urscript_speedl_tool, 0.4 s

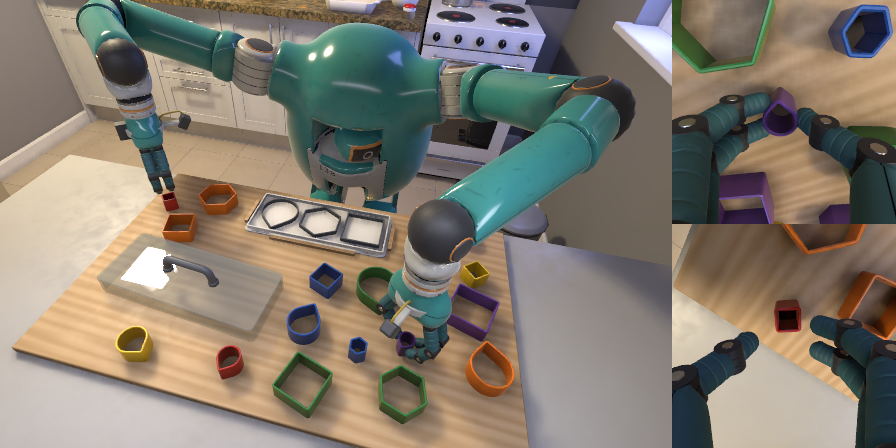R -344 474 632, 0 100 0, 45 0 -89, 40, tips 0 -29 145, 12 28 147, -12 28 147. L 128 523 303, 0 100 1, -72 0 69, 17, tips 0 17 144, 12 -18 146, -12 -17 145. Base. Camera 1424, 3 68 73, 100 -4 0

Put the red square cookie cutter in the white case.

speedl(in_tool([0.000, 0.000, 0.000, 0.00, 0.00, 0.00]), a=5) # right
rq_move(173) # right
set_thumb([0.000, 0.000, 0.000]) # right
set_index([0.000, 0.000, 0.000]) # right
set_middle([0.000, 0.000, 0.000]) # right
speedl(in_tool([0.001, 0.005, -0.027, 0.00, 0.00, 0.00]), a=5) # left
rq_move(251) # left
set_thumb([0.000, 0.011, 0.006]) # left
set_index([0.000, -0.005, 0.003]) # left
set_middle([0.000, -0.006, 0.004]) # left
set_base([0.000, 0.000, 0.000])
